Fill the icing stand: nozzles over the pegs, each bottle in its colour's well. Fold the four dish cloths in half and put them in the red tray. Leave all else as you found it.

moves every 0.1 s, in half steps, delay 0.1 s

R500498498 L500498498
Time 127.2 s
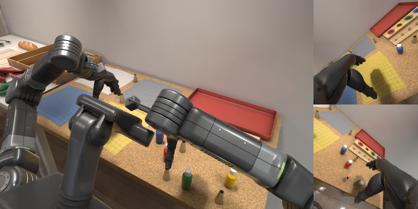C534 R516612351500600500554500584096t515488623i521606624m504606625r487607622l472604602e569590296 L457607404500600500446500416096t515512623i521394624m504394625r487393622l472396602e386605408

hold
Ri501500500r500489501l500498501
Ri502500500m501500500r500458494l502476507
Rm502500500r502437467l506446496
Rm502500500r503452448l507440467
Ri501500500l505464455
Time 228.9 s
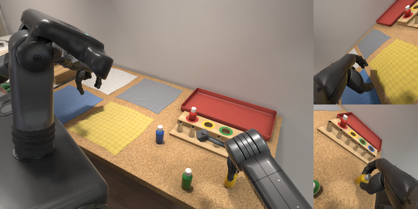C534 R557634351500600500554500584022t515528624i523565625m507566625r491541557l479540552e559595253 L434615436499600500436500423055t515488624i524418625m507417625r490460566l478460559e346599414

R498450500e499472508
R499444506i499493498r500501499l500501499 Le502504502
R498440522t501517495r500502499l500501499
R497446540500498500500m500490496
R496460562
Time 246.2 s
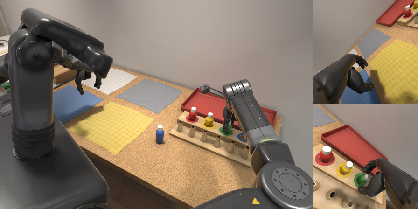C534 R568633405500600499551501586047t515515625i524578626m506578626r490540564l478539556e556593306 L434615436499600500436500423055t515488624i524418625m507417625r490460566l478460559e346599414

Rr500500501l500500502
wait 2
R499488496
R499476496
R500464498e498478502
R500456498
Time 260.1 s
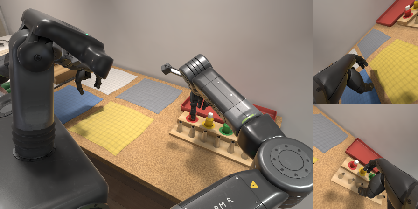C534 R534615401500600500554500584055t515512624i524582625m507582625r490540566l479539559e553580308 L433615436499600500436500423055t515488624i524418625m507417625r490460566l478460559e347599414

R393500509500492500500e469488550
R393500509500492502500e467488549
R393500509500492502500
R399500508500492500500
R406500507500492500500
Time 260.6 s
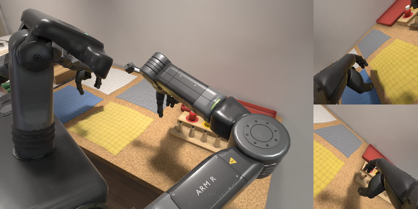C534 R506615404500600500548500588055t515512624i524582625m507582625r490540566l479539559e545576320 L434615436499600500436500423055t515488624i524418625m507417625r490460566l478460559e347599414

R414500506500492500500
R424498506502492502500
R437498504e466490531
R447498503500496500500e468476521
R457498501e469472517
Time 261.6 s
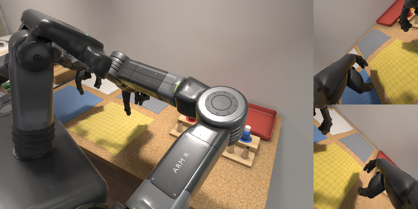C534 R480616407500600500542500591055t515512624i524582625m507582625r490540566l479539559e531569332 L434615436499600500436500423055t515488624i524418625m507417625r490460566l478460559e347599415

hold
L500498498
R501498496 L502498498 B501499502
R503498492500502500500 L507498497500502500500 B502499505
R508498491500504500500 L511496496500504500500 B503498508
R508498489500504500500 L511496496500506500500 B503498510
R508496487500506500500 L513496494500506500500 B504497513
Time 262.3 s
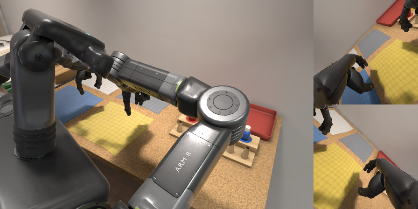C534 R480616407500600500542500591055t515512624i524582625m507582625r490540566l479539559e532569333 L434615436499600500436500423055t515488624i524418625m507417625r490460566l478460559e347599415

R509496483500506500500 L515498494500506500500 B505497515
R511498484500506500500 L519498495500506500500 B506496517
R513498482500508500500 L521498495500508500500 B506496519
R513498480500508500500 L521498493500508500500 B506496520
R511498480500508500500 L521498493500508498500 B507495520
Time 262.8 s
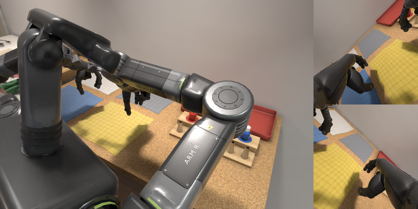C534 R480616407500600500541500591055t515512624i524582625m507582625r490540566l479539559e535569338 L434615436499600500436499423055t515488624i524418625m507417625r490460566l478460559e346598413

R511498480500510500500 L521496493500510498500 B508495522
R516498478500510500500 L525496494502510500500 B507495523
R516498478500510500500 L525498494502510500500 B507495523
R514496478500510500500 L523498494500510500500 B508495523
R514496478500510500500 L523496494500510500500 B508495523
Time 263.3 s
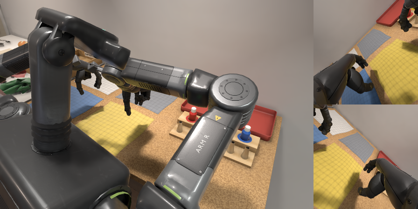C534 R480616407499600500541500591055t515512624i524582625m507582625r490540566l479539559e540568345 L433615436500600500436500423055t515488624i524418625m507417625r490460566l478460559e346597410

R515498480500510500500 L525498494500508500500 B507495522
R513498480500508500500 L524498492500508500500 B507495520
R511498480500508500500e506490491 L521496493500508500500 B507496519
R511498482500508500500 L519496495500508500500 B506496518
R511498486500506500500 L517498495500506500500 B505496517
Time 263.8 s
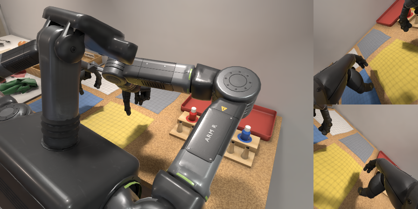C534 R480616407499600500542500591055t515512624i524582625m507582625r490540566l479539559e543567352 L434615436499600500436500423055t515488624i524418625m507417625r490460566l478460559e346596408

R509498485500506500500 L515498494500506500500 B505497515
R508498487 L515496494500506500500 B504498512
R508498491500504500500 L511498498 B503498509
R506498491 L507498497502502498500 B502498507
R504496490500502498500 L505496495502502498500 B502499505
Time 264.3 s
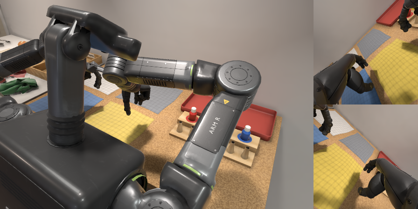C534 R480616407499600500541500591055t515512624i524582625m507582625r490540566l479539559e545566357 L433615436499600499437499423055t515488624i524418625m507417625r490460566l478460559e346595407

L503496496500502500500
hold
hold
hold
R501506496t500503500i500498500m500498500 L503506496t500496500i500502500m500502500
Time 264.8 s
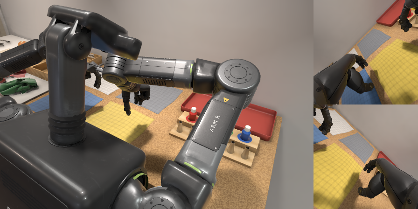C534 R480616407500600500541500591055t515512624i524582625m507582625r490540566l479539559e545566358 L433615436500600500436500423055t515488624i524418625m507417625r490460566l478460559e345595407

R501516496t500504500m500499500 L505516497m500501500
R500526498500502500500t501514499i499494500m499495500r500500499l500500499 L505524497t501486499i499506500m499506500r500500498l501500499
R500528500t500502500i500497500m500497500r500500501l500499500 L505528495t500499500i500503500m500504500r499500500l501501500
R500532498502502500500t501509499i500494499m500495499r500500499l500500499 L507534495502498498500t500492499i500505500m500505500r500500499l501500500
R501538496502504500500t500495501i500501500m500499501r500500501l500500501 L507538495t499505500i500499500m500500501r500500501l500500501
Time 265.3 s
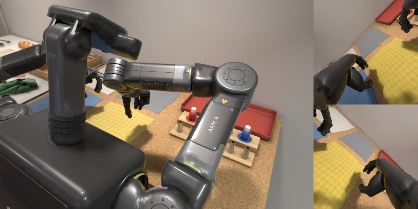C534 R480622407500600500542500591043t515520624i524577625m506578625r490540566l479539559e545568359 L434620436500600500436500423043t516480624i523423625m506423625r490460565l479461559e345596406

R499542496 L507544495i500499500m500499500
R498546498500502500500i500502501m500501501 L507548495
R500546498500502500500 L507548495
R500546498e492518511 L505546495
R500542498 L503542496
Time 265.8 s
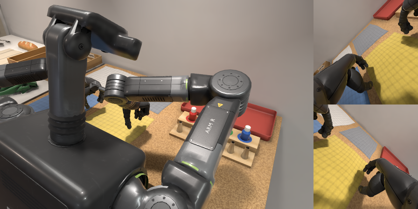C534 R480634407500600501544499590046t515516625i524578626m506578626r490540566l479539560e544574362 L436633435500600501437501422046t515484624i523423625m506422625r490460566l479461560e343597404

R501538496 L500538498
R501532496 L500534498
R500526498 L501528496
R500522498 L501522496
R500518498 L500518498
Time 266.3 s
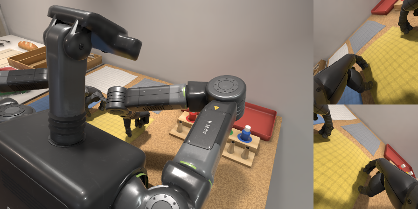C534 R480643407500600501544499590046t515516625i524578626m506578626r490540566l479539560e544579364 L436643435500600501437501422046t515484624i523423625m506422625r490460566l479461560e342598403

R500514498 L502514498
R500508498 L500510498500498500500
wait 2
L500498498
R502500498
hold
Lt501501501
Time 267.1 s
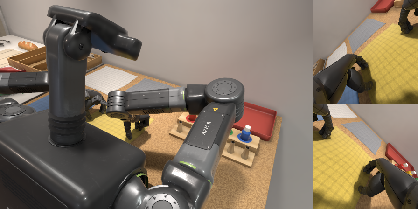C534 R480646407500600501544499590047t515516625i524578626m506577625r490540566l479539560e544581365 L436646435500600501438501422046t515484624i523423625m507422625r490460566l479461560e342598403

hold
Rt499500500m500501500 L503498496m500500501
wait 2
Rt499501500
Rt499501499 L503500496
Lt501501500m500500499
hold
R500500498m500501500
R500502498 L503502496
Lt502501500
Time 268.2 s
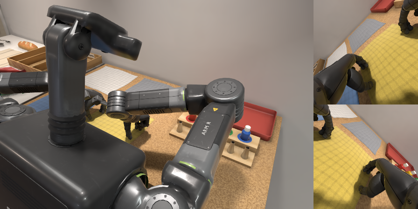C534 R480646407500600501544499590046t515516624i524578626m506578625r490540566l479539560e544581365 L436646435500600501438501422047t514484625i523423625m506422625r490460566l479461560e343598403

R500502498500502500500 L501504496m500500501
Ri500500499
Rt500500501 Lt503500500
hold
Rt501500501 Lt504500500
Rt501502500i500498500m500498500 Lt502497500i500502500m500503500
Rt501506499 Lt502494499
Rt502518497i499492499m500492498r500500497l500500498 Lt502482497i499508499m500509498r500500497l500500498
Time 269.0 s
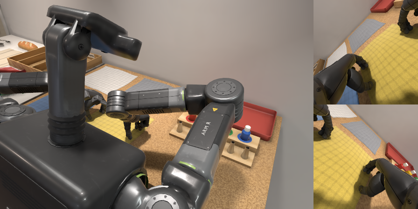C534 R480646407500600501545499589046t514516624i524577625m506578625r490540566l479539560e544581365 L436646435500600501438501422047t514484624i523423625m506423625r490460566l479461560e343598403

Rt503530493i499487498m499486496l501500497 Lt503470493i499513498m499515496l501500497
R502502498t503528493i499488498m499487497r500500497 Lt503474493i499513498m499515496r500500497
Rt499487502i501505501m500505502r500500502l500500502 L500502498500500500500t501489498m500507499r500500497l501499498
Rt498477505i501510502l500500502 L499500496t498521506i501496501m501491503r500500502l500500502
Ri501512502 Lt498525507i501490502m501487504r500500502l500501503
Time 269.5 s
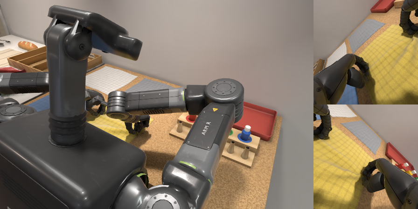C534 R480646407500600501545499589011t517540620i523566623m506566623r491540564l479539558e544581365 L437646435501600501438501422004t517455618i523434624m506438622r490460562l479460556e343598403

Rt499488502i501508502m501505502 Li501489502r500500502
R500502498t500491501i501505501m500504501 Lt499511501i501491501r500500502
R500498498t500491501 L500498498500500500500t499510500i501493500
Rt500492501m500503501 Lt500510500
Rt500494501 Lt500508501
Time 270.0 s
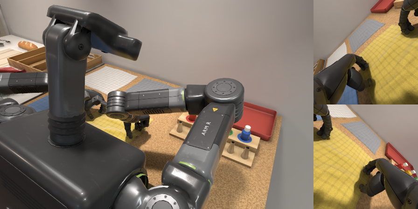C534 R480646407500600501545499589040t515520624i524576626m506575625r490540566l479539559e544581365 L436646435501600501438501422038t515478624i524423626m507427625r490460566l479461559e343598403

R500500498i500501500 Li500503500m499498500
Ri499497500 Li499505500
Ri499496499
Rt500498500 L500500498m500501500
R501502496 Lt500503500
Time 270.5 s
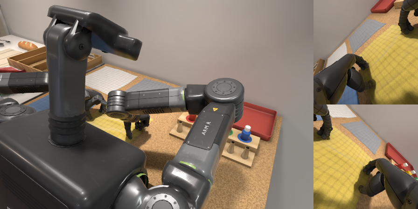C534 R480646407500600501545499589043t515517625i524576626m506575626r490540566l479539559e544581365 L436646435501600501438501422042t515482624i524425625m506425625r490460566l479461559e342598403

Rt500499500m500501500
L501502496t500502500
hold
Rt500499500 Lt500501501
R500502498
Rt500500501m500499500
L500502498t500501500
hold
hold
Rt500501500
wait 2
Rt500501499 Lt501500500
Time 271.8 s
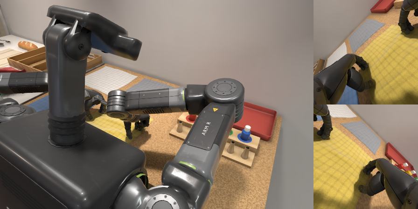C534 R480646407500600500545500589041t515518625i523575625m506575625r490540566l479539559e544581365 L437646435501600501438501422041t515482625i523425625m506426625r490460566l479461559e343598403

hold
hold
Rt500502500 Lt500499500
hold
hold
Rt501503500
Rm500499500 Lt501499500
hold
hold
Lt501498500
Rt501503500
hold
hold
Rt501504499
hold
hold
Rm500498500
hold
Lt501497500
Rt500501501
Rt500500501
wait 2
Rt499499500
Rt499498500
Rm500501499
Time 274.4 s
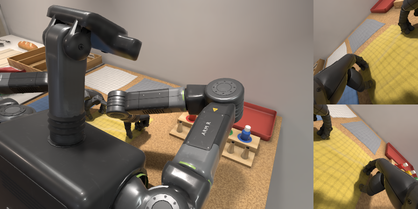C534 R480646407500600501545499589038t515521624i523575625m506573625r490540566l479539559e544581365 L436646435500600501438501422040t515481624i523425625m506426625r490460566l479461559e343598403

hold
Rt499497500m500501500
hold
Lt501497500
hold
Rt499496500
hold
Rt499496501
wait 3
Rt499495500 Lt501496499
hold
hold
R501500496 L500500498
Rt499495501 L500498498m501500500
Lt501497500
Rt499495501
hold
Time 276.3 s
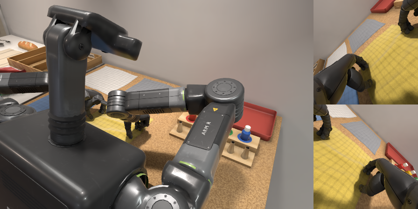C534 R480646408500600501545499589040t515519625i523575625m506574625r490540566l479539559e544581365 L436646435501600501438501422038t516478624i523426625m507426625r490460566l479461559e343598403

Lt500500501
hold
Lt500501500
hold
Rt499489499i500505500m500506500 Lt500507500i500496500m499496500
Rt499488499i500506500 Lt500510500i500494500m499494500
Rt500489499 Lt500511500m500495500
Lt500509500
Rm500502500 Lt500507500
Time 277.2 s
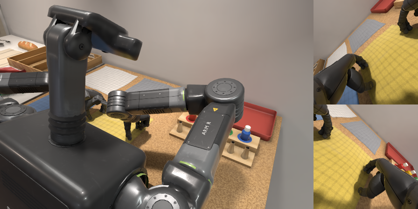C534 R480646407500600501545499589054t514511624i523580625m506579625r490540566l479539559e544581365 L437646435501600501438501422051t515487624i523420625m506420625r490460566l479461559e343598403

Rm500502501 Lt500504500
R500498498t500501501m500501501 Lt500502500
Rt501508500i500497500m500498500r500500499
Rt501514500i500495500m500495499r500500497l500500498 Lt499500500
Rt501518499i500493500m500493499 Lt500499500i500501500m500501500
Rt500512499i500494500r500500497l501500497 Lt500493500i500503500m500503500r500499499l500500499
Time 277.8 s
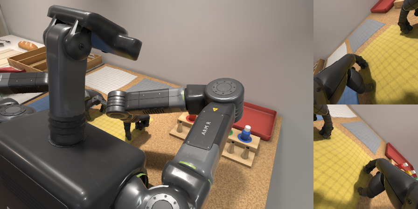C534 R480646407500600501545499589049t515514624i523578625m506578625r491540565l479539559e544581365 L436646435501600501438501422055t515490624i523420625m507420625r490460566l479461559e342598403

Rt500497500i500503500m500503501r500500502l500500502 Lt500488499i500505499m500505499r500500497l500500497
Rt499490501l500500502 Lt501481498i500508499m500508498l501500497
Rt499489501 Lt501480497i499510499m500510498r500500497l501499497
Rt499491500m500503500r499500501l500500501 Lt500505501i500498501m500498501r500500499l501500499
Rt500493500m500502500 Lt499513502i501493501m500493502r500500502l500500502
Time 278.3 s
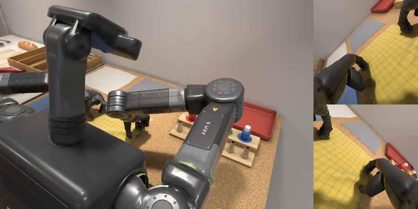C534 R480646407500600501545499589045t515517624i524578625m506577625r491540565l479539559e544581365 L436646435501600501438501422028t516472622i523429624m506429623r490460563l479461556e342598403

Rr500500501 Lr500500502
Lt499508500i500496500r500500502
Rt501500500 Lt500506500r500500502l500500502
R500498498t500507500i500498500m500498500r500500499l500500499 L500498498t500505500
R500496498i500497500 L500496498t500499500i500501500m500501500
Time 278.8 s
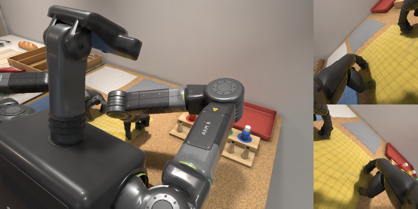C534 R480646407500600501545499589051t515512624i524578625m506579625r490540566l479539560e544581365 L436646435501600501438501422047t515484624i524422625m507422625r490460565l479461558e342598403

R500494498t500505500i500499500m500499500 L500494498t501490499i500504499m500504499r500500499l500500499
R502492498t500496500i500505500m500505500l500500501 L500492498t501489499
R502492498t500493500i500507500m500506500r500500501 L501492496t500497500i500499500m500499500
L499494494t499509501i500494501m500493501r500500501l500500501
R502496500 L497496491t499513501i500492501m500491501
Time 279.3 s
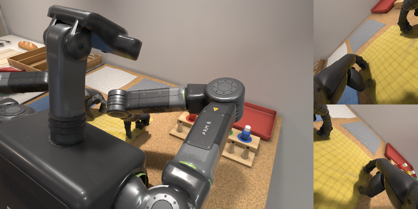C534 R480645407500600501545499589052t515514624i524581625m506581625r490540565l478539560e544580365 L436645435501600501438501422037t516477623i523424625m506425625r490460565l479461558e342598403

L497498491i500495500
R502498500t500499500 L497498491
R502500500 L497500493
R502502500
L501500496
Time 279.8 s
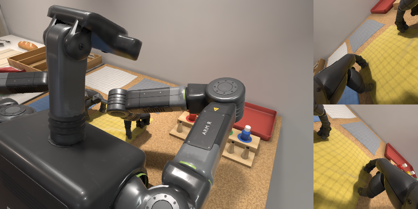C534 R480645408500600501545499589057t515511624i524583625m506583625r490540566l478539560e544580364 L436645434501600501438501422058t515489624i524417625m507417626r490460566l478461559e342598402

R500500498 L501500496
R500500498 L500500498
hold
L500498498
hold
